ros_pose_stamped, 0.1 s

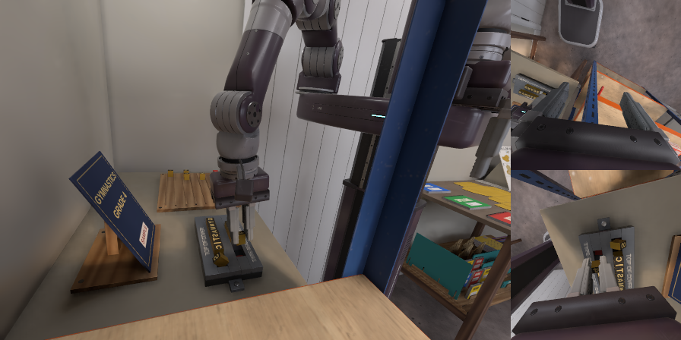R 443 4 918, -13 3 -99, 95 -30 -13, 17. L 269 209 1111, 0 0 -100, 0 100 0, 94. Base. Camera 672 307 1166, -60 -74 -30, -79 60 11
right_pose: {position: {x: 0.4430, y: 0.0043, z: 0.9176}, orientation: {x: -0.805, y: -0.590, z: 0.042, w: 0.049}}
right_gripper: {position: 0.0170}
left_pose: {position: {x: 0.2691, y: 0.2088, z: 1.1108}, orientation: {x: 0.000, y: 1.000, z: 0.000, w: 0.002}}
left_gripper: {position: 0.0940}
base: {forward: 0.0000, left: 0.0000, turn_left: 0.000}

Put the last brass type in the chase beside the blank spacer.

right_pose: {position: {x: 0.4430, y: 0.0046, z: 0.9157}, orientation: {x: -0.805, y: -0.590, z: 0.042, w: 0.048}}
right_gripper: {position: 0.0100}
left_pose: {position: {x: 0.2691, y: 0.2088, z: 1.1108}, orientation: {x: 0.000, y: 1.000, z: 0.001, w: 0.002}}
